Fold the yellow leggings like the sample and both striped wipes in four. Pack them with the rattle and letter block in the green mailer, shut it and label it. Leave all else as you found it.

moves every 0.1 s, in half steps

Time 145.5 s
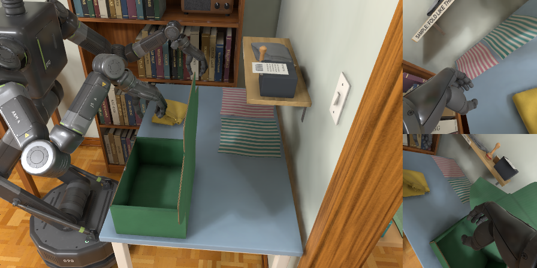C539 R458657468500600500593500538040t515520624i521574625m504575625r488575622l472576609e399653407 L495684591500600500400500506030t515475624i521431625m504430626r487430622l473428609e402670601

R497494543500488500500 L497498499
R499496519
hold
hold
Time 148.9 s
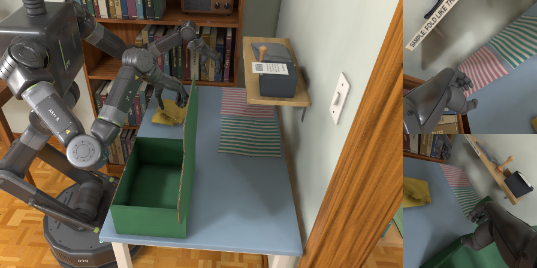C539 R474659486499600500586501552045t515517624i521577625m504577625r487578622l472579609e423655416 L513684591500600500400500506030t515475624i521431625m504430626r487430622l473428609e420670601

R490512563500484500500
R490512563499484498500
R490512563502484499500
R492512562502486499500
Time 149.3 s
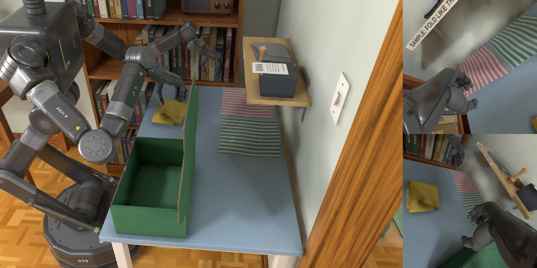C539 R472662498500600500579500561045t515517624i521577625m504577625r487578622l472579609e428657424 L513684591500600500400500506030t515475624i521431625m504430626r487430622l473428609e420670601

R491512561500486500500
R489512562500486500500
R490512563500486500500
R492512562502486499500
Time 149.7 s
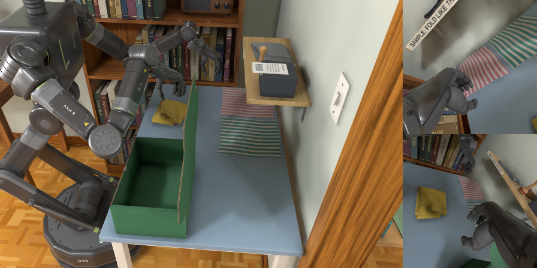C539 R471665511499600500573501568045t515517624i521577625m504577625r487578622l472579609e431659433 L513684591500600500400500506030t515475624i521431625m504430626r487430622l473428609e420670601

R491514561500484500500
R491520561498484501500
R492526562497482502500
R493530564497482502500
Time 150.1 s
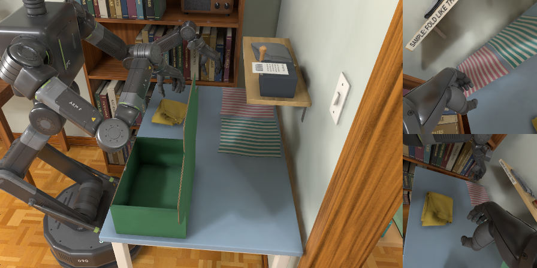C539 R470669523499600498565502576045t515517624i521577625m504577625r487578622l472579609e434660442 L513684591500600500400500506030t515475624i521431625m504430626r487430622l473428609e420670601

R494530561497482502500
R494530561497482502500
R494530561497482502500
R492530562497482502500
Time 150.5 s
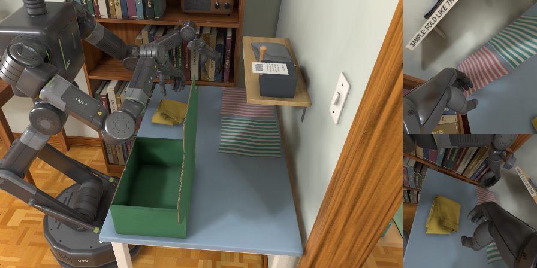C539 R469675534497600495556505583045t515517624i521577625m504577625r487578622l472579609e436660451 L513684591500600500400500506030t515475624i521431625m504430626r487430622l473428609e420670601

R494530561495482503500
R492530562495482503500
R493530560497482502500
R493530560497482502500
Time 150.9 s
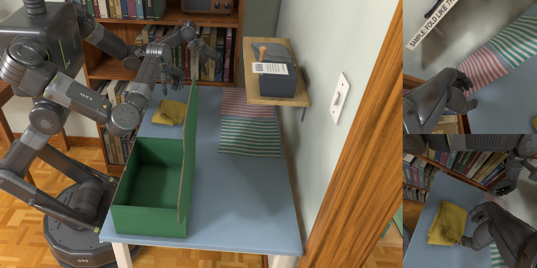C539 R468681547496600491545510589045t515517624i521577625m504577625r487578622l472579609e437659462 L513684591500600500400500506030t515475624i521431625m504430626r487430622l473428609e420670601

R492530562497482502500e508482551
R492528562497482502500e519466545
R493530560497484502500e523456540
R496536553498490501500e520458535
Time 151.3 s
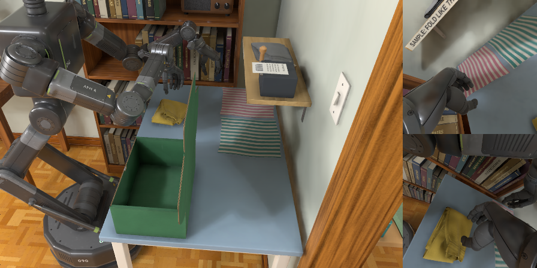C539 R466687559495599487534513593045t515517624i521577625m504577625r487578622l472579609e440654471 L513684591500600500400500506030t515475624i521431625m504430626r487430622l473428609e420670601

R499542547e513466532
R500548539e509472532
R498548540e506472535
R498548540e503474542
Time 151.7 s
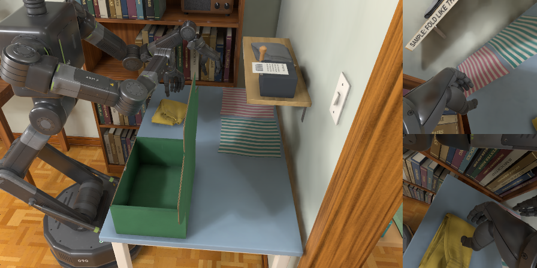C539 R466697569495599486531515594045t515517624i521577625m504577625r487578622l472579609e442647478 L513684591500600500400500506030t515475624i521431625m504430626r487430622l473428609e420670601

R500544539e495484544
R500528523
R498508508
hold
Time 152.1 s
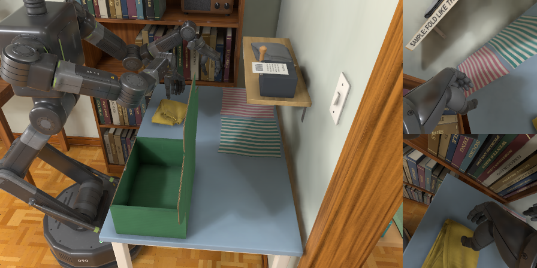C539 R466704575495599486531514594045t515517624i521577625m504577625r487578622l472579609e441645484 L513684591500600500400500506030t515475624i521431625m504430626r487430622l473428609e420670601

hold
hold
R497498499
R497500499
R498510497
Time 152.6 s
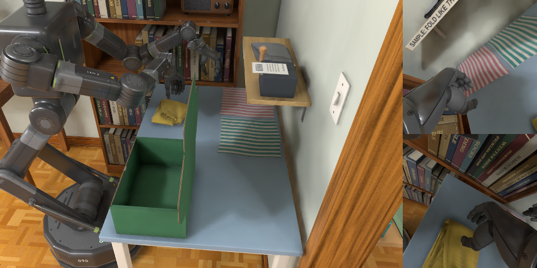C539 R466704575495599487531514594045t515517624i521577625m504577625r487578622l472579609e441646484 L513684591500600500400500506030t515475624i521431625m504430626r487430622l473428609e420670601

R497520495
R496528493
R496526493
R497516495
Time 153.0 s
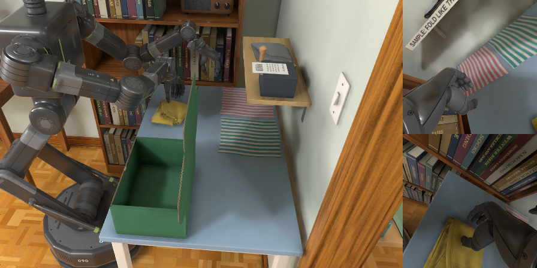C539 R466709575495599487531514594045t515517624i521577625m504577625r487578622l472579609e440648483 L513684591500600500400500506030t515475624i521431625m504430626r487430622l473428609e420670601

hold
R499498498
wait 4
R499496498
hold
hold
hold
R498502497
R498508497
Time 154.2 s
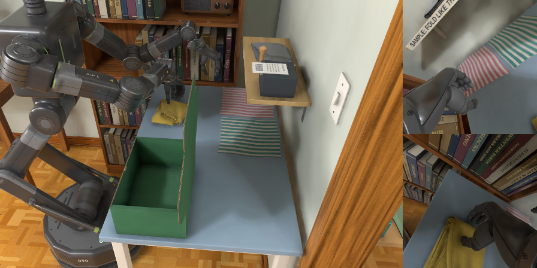C539 R466710575495599487531514594045t515517624i521577625m504577625r487578622l472579609e440649483 L513684591500600500400500506030t515475624i521431625m504430626r487430622l473428609e420670601

R498512497
R499512498
R499512498
R499510498
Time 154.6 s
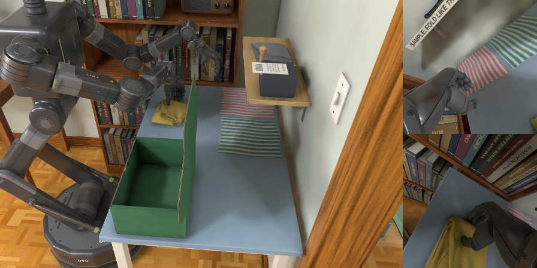C539 R466713574495599487531514594045t515517624i521577625m504577625r487578622l472579609e439650484 L513684591500600500400500506030t515475624i521431625m504430626r487430622l473428609e420670601

R497506499
Rt500499501
hold
R498498497
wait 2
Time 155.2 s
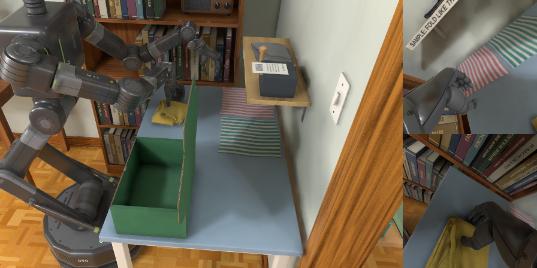C539 R466714574495599487531514594046t515517625i521577625m504577625r487578622l472579609e439650484 L513684591500600500400500506030t515475624i521431625m504430626r487430622l473428609e420670601

R499502498
R499504498
Rt500499499
hold
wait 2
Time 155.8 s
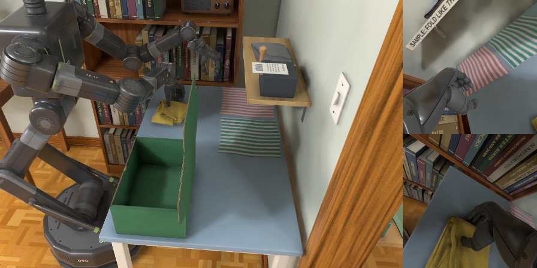C539 R466714574495599487531514594046t515516624i521577625m504577625r487578622l472579609e438650484 L513684591500600500400500506030t515475624i521431625m504430626r487430622l473428609e420670601

R497500495i500499500m500499500r500499500l500499500
Rt500502501r500495500l500495500
R496500493t501508499i500496499m500497499r500494500
R496500493t500503501i500495500m500495500r500496500l500496500
